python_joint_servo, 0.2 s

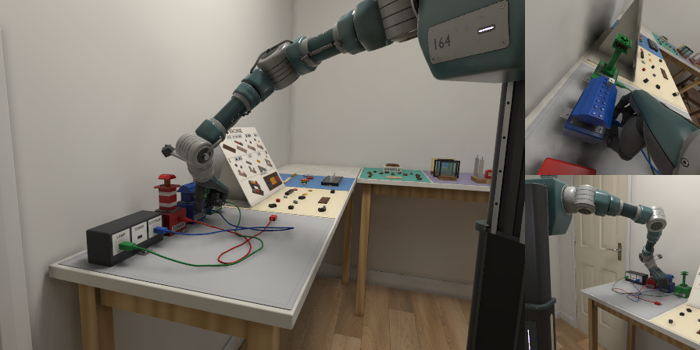R joints 70 60 -114 75 -116 78 -14, 429 -514 26, 13 -12 -98, -68 -74 0, 3, tips 12 34 105, 19 59 109, 7 45 63, -10 43 56, -22 42 51. Torso joints 829. Base. Camera 524 428 281, -27 -95 -15, -96 27 1
arm.servo_j([1.213, 1.052, -1.984, 1.315, -2.025, 1.366, -0.247])
arm.gripper.move(0.003)
arm.move_thumb(0.012, 0.034, 0.105)
arm.move_index(0.019, 0.059, 0.109)
arm.move_middle(0.007, 0.045, 0.063)
arm.move_ring(-0.010, 0.043, 0.056)
arm.move_little(-0.022, 0.042, 0.051)
torso.move(0.829)
base.move(0.000, 0.000, 0.000)

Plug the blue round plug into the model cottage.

arm.servo_j([1.226, 1.068, -1.983, 1.343, -2.029, 1.381, -0.244])
arm.gripper.move(0.014)
arm.move_thumb(0.015, 0.026, 0.107)
arm.move_index(0.017, 0.068, 0.108)
arm.move_middle(0.007, 0.044, 0.069)
arm.move_ring(-0.010, 0.042, 0.059)
arm.move_little(-0.022, 0.041, 0.054)
